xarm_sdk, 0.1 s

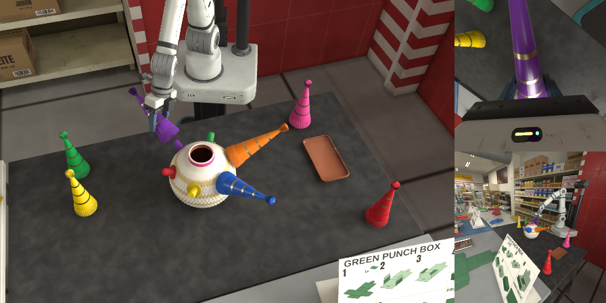R 461 -111 192, 27 -14 -95, -83 47 -30, 54. Base. Camera 1399 169 1290, -61 -3 -79, -7 100 1
arm.set_servo_cartesian([461.1, -111.1, 192.4, -162.3, 0.6, -119.4])
arm.set_gripper_position(415)
base.move(0.0, 0.0, 0.0)

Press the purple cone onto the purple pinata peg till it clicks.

arm.set_servo_cartesian([467.7, -102.5, 187.3, -162.3, 0.6, -118.9])
arm.set_gripper_position(339)
